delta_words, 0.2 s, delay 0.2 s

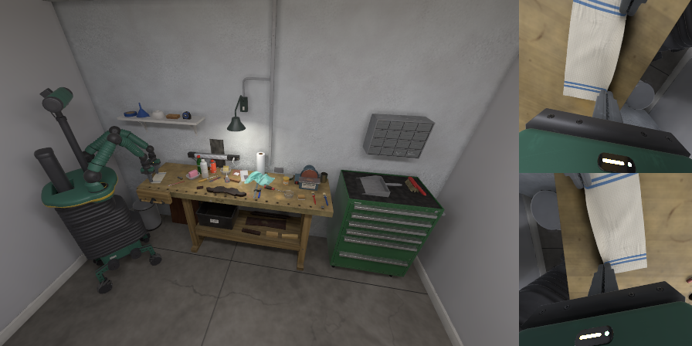R -1045 1146 1692, 0 100 0, 100 0 6, 2. L -1054 1145 1852, 0 100 0, -100 0 -6, 2. Base. Camera 1163, 0 53 85, 100 0 0

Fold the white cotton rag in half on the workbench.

R up 1 away 1 open 25 L right 1 down 1 open 25 B500500500
